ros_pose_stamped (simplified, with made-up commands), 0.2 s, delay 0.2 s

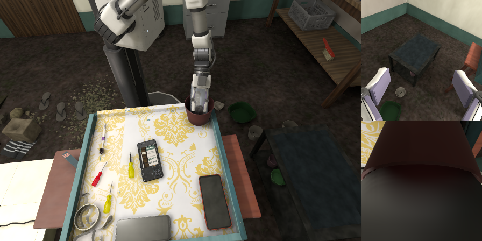R 494 -362 947, 15 -68 -71, 96 26 -5, 32. L 591 320 1179, 72 -54 -43, -54 -83 14, 96. Camera 615 -863 1562, -23 54 -81, 94 34 -3
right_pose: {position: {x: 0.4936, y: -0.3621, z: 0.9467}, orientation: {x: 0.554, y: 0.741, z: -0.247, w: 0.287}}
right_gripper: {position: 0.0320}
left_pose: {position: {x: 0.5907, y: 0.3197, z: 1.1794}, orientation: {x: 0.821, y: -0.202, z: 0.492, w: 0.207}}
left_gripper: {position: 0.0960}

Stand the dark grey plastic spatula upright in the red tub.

right_pose: {position: {x: 0.4941, y: -0.3624, z: 0.9464}, orientation: {x: 0.554, y: 0.741, z: -0.248, w: 0.287}}
right_gripper: {position: 0.0435}
left_pose: {position: {x: 0.5908, y: 0.3196, z: 1.1794}, orientation: {x: 0.821, y: -0.202, z: 0.492, w: 0.207}}
